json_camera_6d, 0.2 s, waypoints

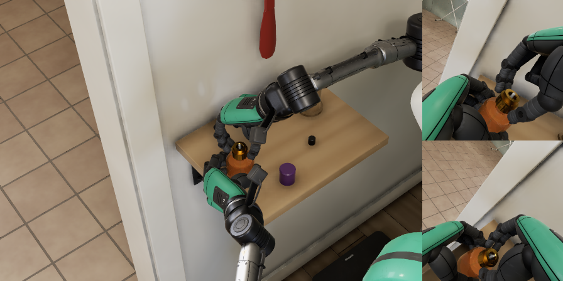R 50 14 1323, 3 65 76, -85 -38 36, 32, tips 15 19 124, 23 66 125, 7 66 126, -10 43 57, -22 41 51. L 54 45 1359, 40 -37 84, 91 29 -30, 44, tips 15 -13 124, 22 -72 125, 4 -74 126, -12 -73 122, -27 -88 109. Camera 1083, -6 -67 -74
{"right": {"position": [0.050, 0.014, 1.323], "rotation": [-0.522, 0.654, -0.548, -0.853, -0.381, 0.357], "gripper": 0.032, "thumb": [0.015, 0.019, 0.124], "index": [0.023, 0.066, 0.125], "middle": [0.007, 0.066, 0.126], "ring": [-0.010, 0.043, 0.057], "little": [-0.022, 0.041, 0.051]}, "left": {"position": [0.054, 0.045, 1.359], "rotation": [0.131, -0.883, -0.451, 0.908, 0.290, -0.303], "gripper": 0.044, "thumb": [0.015, -0.013, 0.124], "index": [0.022, -0.072, 0.125], "middle": [0.004, -0.074, 0.126], "ring": [-0.012, -0.073, 0.122], "little": [-0.027, -0.088, 0.109]}}

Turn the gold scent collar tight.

{"right": {"position": [0.050, 0.014, 1.322], "rotation": [-0.026, 0.744, -0.667, -0.999, -0.006, 0.032], "gripper": 0.036, "thumb": [0.015, 0.020, 0.124], "index": [0.023, 0.070, 0.125], "middle": [0.007, 0.071, 0.125], "ring": [-0.010, 0.041, 0.064], "little": [-0.021, 0.039, 0.056]}, "left": {"position": [0.054, 0.047, 1.361], "rotation": [0.116, -0.886, -0.450, 0.910, 0.276, -0.310], "gripper": 0.030, "thumb": [0.015, -0.042, 0.118], "index": [0.020, -0.056, 0.121], "middle": [0.004, -0.064, 0.122], "ring": [-0.011, -0.068, 0.121], "little": [-0.032, -0.086, 0.110]}}
